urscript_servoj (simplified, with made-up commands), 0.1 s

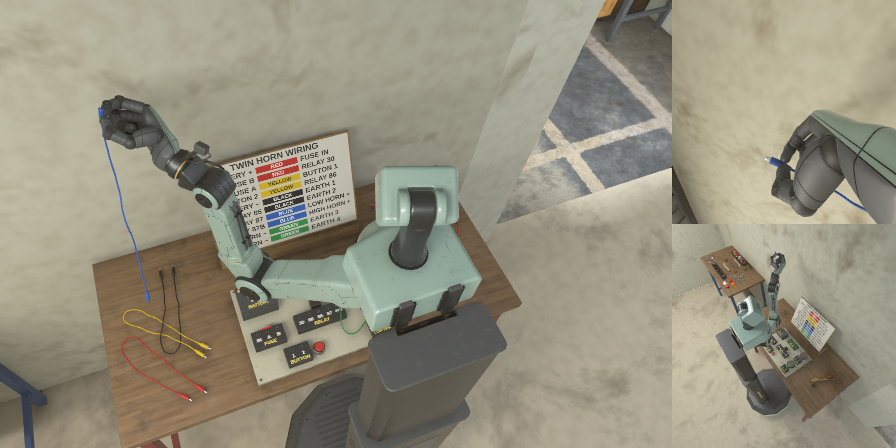R joints -45 46 128 -3 -62 108, 510 455 790, 12 87 47, 99 -13 0, 0, tips 23 43 129, 25 65 131, 8 54 75, -14 52 68. Torso joints 690. Base. Camera -368 309 1574, 51 -22 -83, -35 -94 3
servoj([-0.7876, 0.8084, 2.2333, -0.0578, -1.0851, 1.8869])
rq_move(255)
set_thumb([0.023, 0.043, 0.129])
set_index([0.025, 0.065, 0.131])
set_middle([0.008, 0.054, 0.075])
set_ring([-0.014, 0.052, 0.068])
set_torso([0.690])
set_base([0.000, 0.000, 0.0000])

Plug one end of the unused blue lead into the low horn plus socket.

servoj([-0.7915, 0.8089, 2.2373, -0.0623, -1.0891, 1.8862])
set_thumb([0.023, 0.048, 0.127])
set_index([0.026, 0.061, 0.129])
set_base([-0.031, 0.000, -0.0015])
